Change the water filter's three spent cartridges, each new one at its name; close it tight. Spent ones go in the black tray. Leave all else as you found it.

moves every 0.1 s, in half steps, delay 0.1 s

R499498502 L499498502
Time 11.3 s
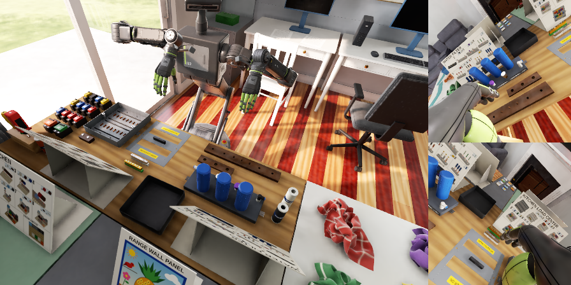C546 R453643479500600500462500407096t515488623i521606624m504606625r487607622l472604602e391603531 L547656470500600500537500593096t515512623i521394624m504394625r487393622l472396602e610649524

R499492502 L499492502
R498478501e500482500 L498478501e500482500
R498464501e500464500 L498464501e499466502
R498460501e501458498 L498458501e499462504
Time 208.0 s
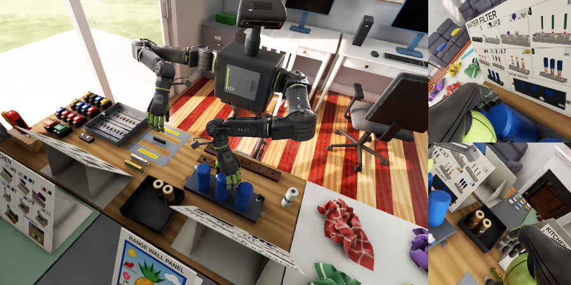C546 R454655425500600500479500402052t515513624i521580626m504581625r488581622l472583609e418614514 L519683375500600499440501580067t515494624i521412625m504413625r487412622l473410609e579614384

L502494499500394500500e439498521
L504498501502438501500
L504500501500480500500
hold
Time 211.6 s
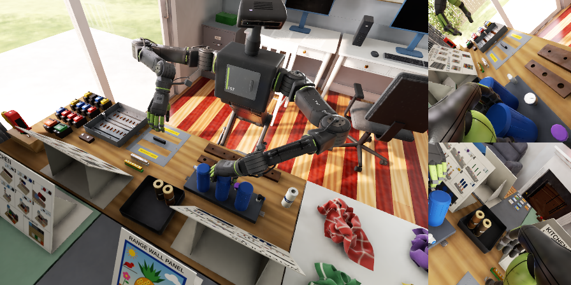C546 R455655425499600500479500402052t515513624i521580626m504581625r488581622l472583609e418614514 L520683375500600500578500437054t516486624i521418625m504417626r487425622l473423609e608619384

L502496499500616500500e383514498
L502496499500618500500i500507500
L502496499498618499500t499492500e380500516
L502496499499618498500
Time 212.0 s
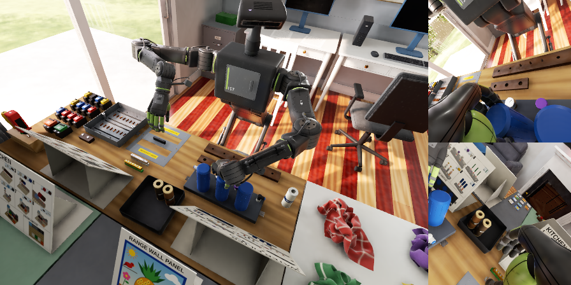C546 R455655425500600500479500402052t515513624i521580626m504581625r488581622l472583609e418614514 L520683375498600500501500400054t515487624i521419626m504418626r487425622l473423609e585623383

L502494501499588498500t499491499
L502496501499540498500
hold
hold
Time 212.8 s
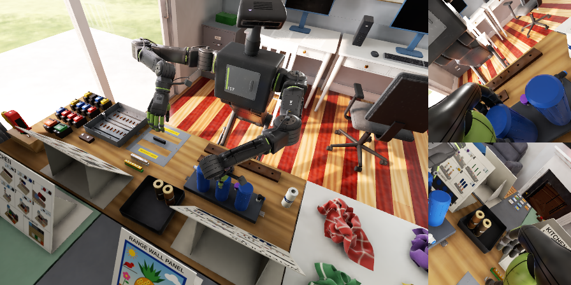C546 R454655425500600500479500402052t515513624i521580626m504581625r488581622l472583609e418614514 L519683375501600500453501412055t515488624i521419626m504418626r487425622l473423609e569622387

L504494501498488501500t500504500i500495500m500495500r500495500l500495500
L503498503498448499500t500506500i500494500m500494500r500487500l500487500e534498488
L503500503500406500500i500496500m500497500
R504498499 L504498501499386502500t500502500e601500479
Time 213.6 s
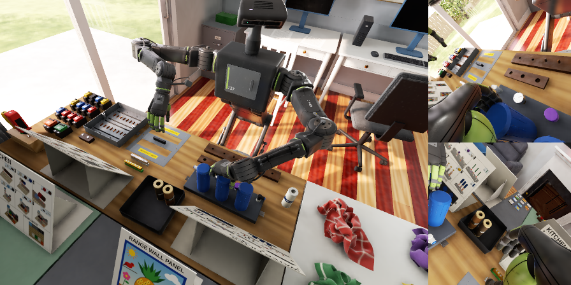C546 R455655425500600500479500402052t515513624i521580626m504581625r488581622l472583609e418613514 L520683375501600499562499422067t515494624i521413626m504412626r487412622l473410609e596621383

Re501502496 L499496504499402502500
L499498504501414504500e548458513
L501500504501434502500
L498494501499446502500e504442509
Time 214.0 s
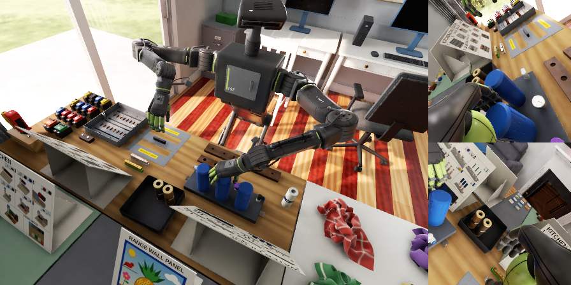C546 R455655425500600500479500402052t515513624i521580626m504581625r488581622l472583609e418614514 L519682376501600500598499480067t515494624i521413626m504412626r487412622l473410609e612614385

L499500502500450500500
L499498502500450500500
L501498504500452500500e481450509
L501498504500454500500e493486502
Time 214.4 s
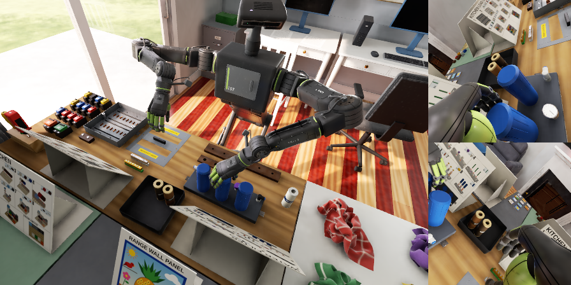C546 R455655425500600500479500402052t515513624i521580626m504581625r488581622l472583609e418614513 L519682376501600500598499518067t515494624i521413626m504412626r487412622l473410609e611601387

L499498502500454500500e503520495
L501498498500452500500e504538491
L501498498500450500500e505548489
L500498500500432500500e487556486
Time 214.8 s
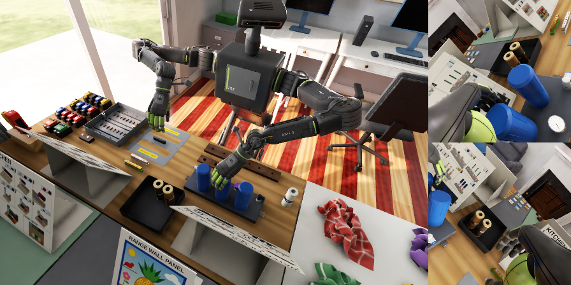C546 R455655425500600500479500402052t515513624i521580626m504581625r488581622l472583609e418614513 L519682376501600500586499551067t515494624i521413626m504412626r487412622l473410609e611603387

L500498500500408500500
L498498499498394501500
L498498499498386499500e399504492
L498500499501384498500e388498500
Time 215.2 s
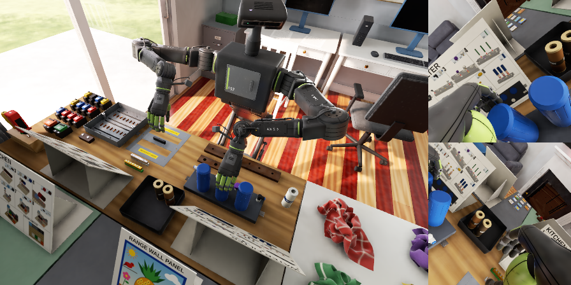C546 R455655425499600500479500402052t515513624i521580626m504581625r488581622l472583609e418614513 L519682375500600500533500594067t515494624i521413626m504412626r487412622l473410609e603611384

L498498499501384498500e391502506
L502498501501382498500e397512512
L504500501501384498500e401492522
L504500501501384498500e415486525
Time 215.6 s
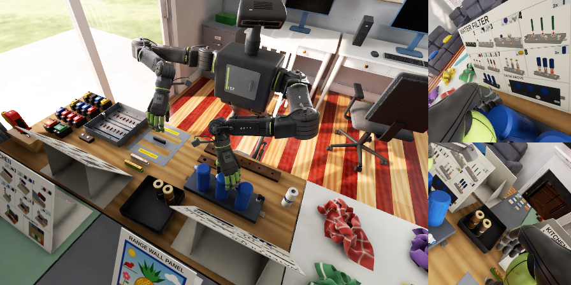C546 R454655425500600500479500402052t515513624i521580626m504581625r488581622l472583609e418614513 L518682375500600500448499585067t515494624i521413626m504412626r487412622l473410609e580612384

L504494499500382500500e430496523
L504496501500414500500e452502516
L502498501500462500500
hold
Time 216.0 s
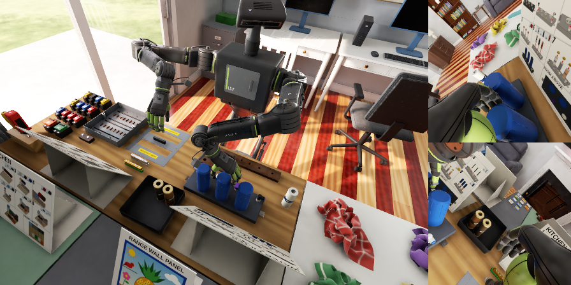C546 R454655425500600500479500402052t515513624i521580626m504581625r488581622l472583609e418614513 L518682374500600500405500530067t515494624i521413626m504412626r487412622l473410609e566611389

hold
Lt500498500m500501500r500501500
L502498501t500495500i500504500m500505500r500505500l500504500
Lt500495500l500504500
Lt500495500i500504500m500505500r500505500l500503500
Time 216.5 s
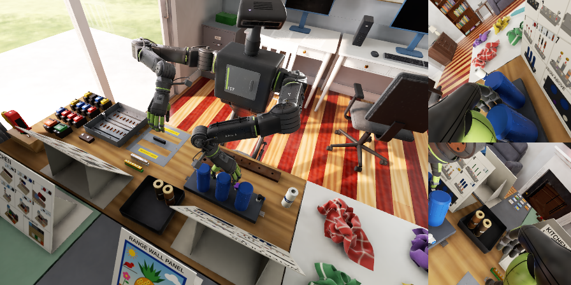C546 R455655425500600500479500402052t515513624i521580626m504581625r488581622l472583609e418614513 L518682374500600500404500529064t515492624i521413626m504414626r487413622l473411609e565611389

Lt500496500i500504500m500506500r500505500l499499499
Lt500496500i500505500r500505500l499497498
Lt500501500i500505500m500500499r500505500l499493498
Lt500499500i499500500m500501499r500504500l499492498
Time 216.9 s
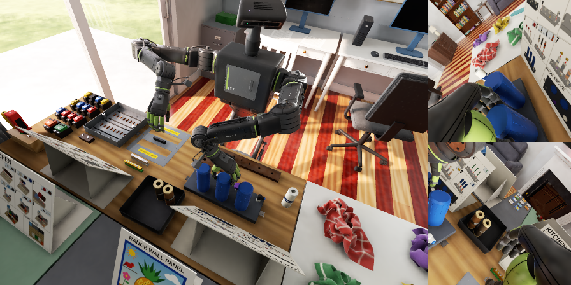C546 R455655425500600500479500402052t515513624i521580626m504581625r488581622l472583609e418614513 L518682374500600500404500529055t515488624i521418626m504419626r487420622l474417611e566611389

Lt501483498i499507499m500505498r500503500
Lt502468494i499515498m500510498l499497499
Lt503461489i500520496m501513497
L504498501500528500500t503463490l500501500
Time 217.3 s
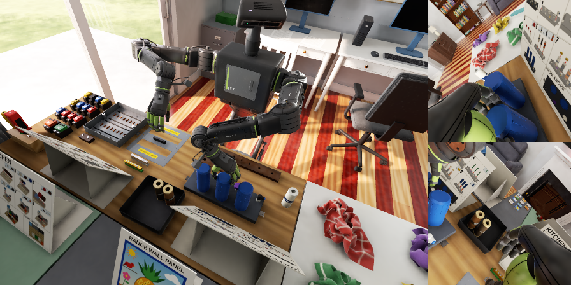C546 R455655425500600500479500402052t515513624i521580626m504581625r488581622l472583609e418614514 L518682374500600500404500529052t515486624i521419625m504419625r488424622l473410609e565611389

L504500501500574500500t503462489i499522496m501515497r500502500l500502501e526472495
L504500501500602500500t502463489
L504500501500608500500i499522496
L504500501500610500500l500499500e567470489
